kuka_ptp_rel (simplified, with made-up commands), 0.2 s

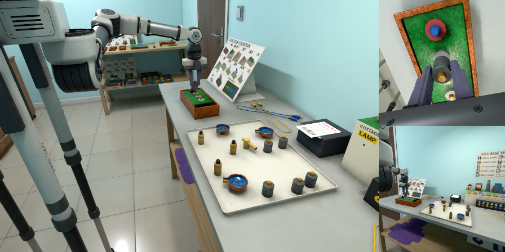R joints -76 107 104 88 72 78 -94, 711 310 913, 0 0 -100, 100 -8 0, 26. Torso joints 624. Base. Camera 315 -689 1262, 29 83 -48, 93 -35 -4

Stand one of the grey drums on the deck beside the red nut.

PTP_REL {A1 -0.03, A2 -0.32, A3 0.34, A4 0.26, A5 0.36, A6 -0.45, A7 -0.19}
GRIP(15.0)
